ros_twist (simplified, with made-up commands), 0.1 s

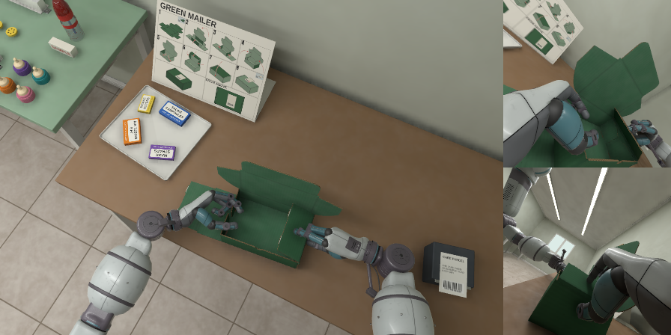R 659 -141 96, 3 79 -62, 1 62 79, 32, tips 21 22 153, 21 95 155, 9 54 92. L 646 75 77, 3 -98 -17, -100 -4 3, 17, tips 28 -31 151, 25 -81 150, 9 -56 78. Base. Camera 340 -93 1260, 37 14 -92, 37 -93 0

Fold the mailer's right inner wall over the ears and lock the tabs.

right_twist: {linear: {x: 0.002, y: 0.016, z: -0.019}, angular: {x: -0.66, y: 0.02, z: 0.00}}
right_gripper: {position: 0.025}
right_thumb: {thumb_x: 0.000, thumb_y: 0.000, thumb_z: 0.000}
right_index: {index_x: 0.011, index_y: -0.022, index_z: 0.000}
right_middle: {middle_x: 0.000, middle_y: 0.000, middle_z: 0.000}
left_twist: {linear: {x: 0.000, y: 0.000, z: 0.000}, angular: {x: 0.00, y: 0.00, z: 0.00}}
left_gripper: {position: 0.018}
left_thumb: {thumb_x: 0.000, thumb_y: 0.000, thumb_z: 0.000}
left_index: {index_x: 0.000, index_y: 0.000, index_z: 0.000}
left_middle: {middle_x: 0.000, middle_y: 0.000, middle_z: 0.000}
cmd_vel: {linear: {x: 0.000, y: 0.000}, angular: {z: 0.00}}
